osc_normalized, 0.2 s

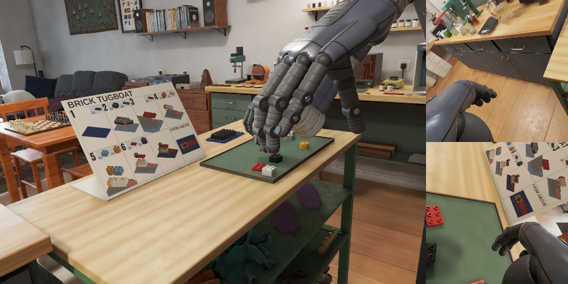R 292 -443 91, 0 -1 -100, 100 -6 0, 51, tips 15 14 124, 23 80 125, 6 80 125, -10 41 66, -22 39 59. L 535 284 296, 0 0 -100, -100 0 0, 96, tips 15 12 123, 21 -106 124, 4 -106 125, -13 -107 122, -28 -104 102. Base. Camera 731 606 396, -23 -93 -29, -96 26 -6

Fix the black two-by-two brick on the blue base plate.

[-0.015, 0.050, -0.002, -0.012, 0.005, 0.132, -0.05, 0.000, 0.000, 0.000, 0.000, 0.000, 0.000, 0.000, 0.000, 0.000, 0.000, 0.000, 0.000, 0.000, 0.000, 0.000, 0.000, 0.000, 0.000, 0.000, 0.000, 0.000, -1.00, 0.000, 0.000, 0.000, 0.000, 0.000, 0.000, 0.000, 0.000, 0.000, 0.000, 0.000, 0.000, 0.000, 0.000, 0.000, 0.000, 0.000, 0.000]
